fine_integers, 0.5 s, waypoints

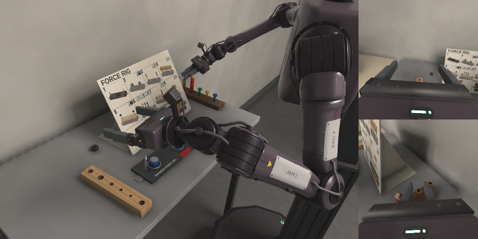R 580 -350 104, 62 58 -52, 68 -73 0, 28. L 462 408 318, 98 -12 -18, -13 -99 -2, 110. Base. Camera 165 864 684, 28 -78 -55, -93 -37 5
57986,-34986,10438,-22930,-9035,-12867,2833,46157,40814,31755,23626,-1724,19630,11000,0,0,0

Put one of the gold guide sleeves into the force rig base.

58001,-34894,6757,-22858,-9024,-12949,2833,46195,40784,31747,23616,-1719,19638,11000,-24,-8,-1
